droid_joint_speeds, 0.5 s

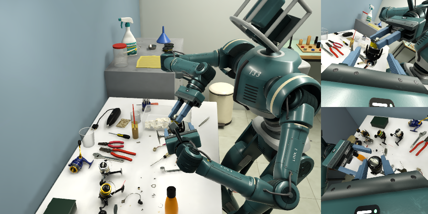R joints 87 16 -79 122 -135 88 87, 430 67 1037, 67 36 -65, 34 -93 -16, 37. L joints 33 39 -21 98 -55 79 -52, 433 115 1017, -13 -98 -13, -98 11 19, 78. Torso joints 352. Base. Camera 691 967 1609, -19 -85 -49, -97 23 -2

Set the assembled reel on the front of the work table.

[-0.26, -0.02, -0.16, -0.18, -0.06, -0.71, -0.54, 0.99, 0.00, 0.28, 0.26, -0.12, 0.30, 0.31, -0.02, 0.30, 0.000, 0.000, 0.000, 0.000]
